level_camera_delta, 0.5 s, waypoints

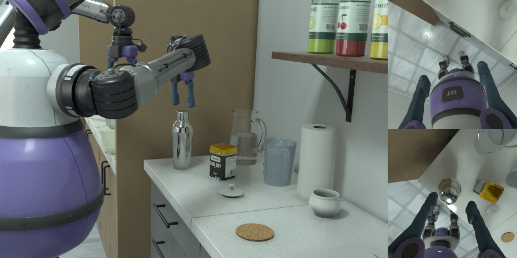R -31 261 1653, 9 99 11, 75 0 -66, 62. L -220 174 1426, 0 100 0, 90 0 -44, 100. Camera 519, 1 21 98, 100 -3 0

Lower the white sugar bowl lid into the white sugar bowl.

R551505417499500501480 L500501500
